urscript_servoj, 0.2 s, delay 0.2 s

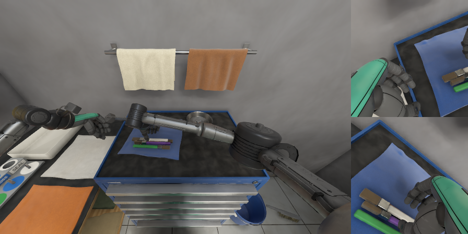R joints 73 1 -81 83 33 -90 80, 491 129 167, 1 0 -100, 100 -5 1, 29, tips 15 25 124, 21 69 125, 4 69 126, -12 69 122, -27 72 109. L joints 4 59 6 117 67 -70 27, 459 305 211, 0 -34 -94, -100 1 -1, 26, tips 15 -26 124, 21 -67 126, 4 -67 126, -12 -68 122, -28 -69 109. Torso joints 359. Base. Head 0 36. Camera 100 0 578, 79 0 -61, 0 -100 0
servoj([1.2667, 0.0208, -1.4161, 1.4480, 0.5736, -1.5644, 1.3999]) # right
rq_move(177) # right
set_thumb([0.015, 0.025, 0.124]) # right
set_index([0.021, 0.069, 0.125]) # right
set_middle([0.004, 0.069, 0.126]) # right
set_ring([-0.012, 0.069, 0.122]) # right
set_little([-0.027, 0.072, 0.109]) # right
servoj([0.0761, 1.0221, 0.1120, 2.0366, 1.1751, -1.2144, 0.4682]) # left
rq_move(187) # left
set_thumb([0.015, -0.026, 0.124]) # left
set_index([0.021, -0.067, 0.126]) # left
set_middle([0.004, -0.067, 0.126]) # left
set_ring([-0.012, -0.068, 0.122]) # left
set_little([-0.028, -0.069, 0.109]) # left
set_torso([0.359])
set_base([0.000, 0.000, 0.0000])
set_head([-0.0011, 0.6293])

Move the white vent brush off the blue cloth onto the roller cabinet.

servoj([1.2651, 0.0140, -1.4386, 1.4194, 0.5746, -1.5337, 1.4069]) # right
rq_move(207) # right
set_thumb([0.015, 0.034, 0.123]) # right
set_index([0.021, 0.064, 0.125]) # right
set_middle([0.004, 0.062, 0.125]) # right
set_ring([-0.012, 0.065, 0.122]) # right
set_little([-0.027, 0.066, 0.109]) # right
servoj([0.0752, 1.0205, 0.1098, 2.0348, 1.1729, -1.2121, 0.4670]) # left
set_little([-0.028, -0.070, 0.109]) # left
set_torso([0.360])
set_base([0.000, 0.000, 0.0001])
set_head([-0.0031, 0.6291])
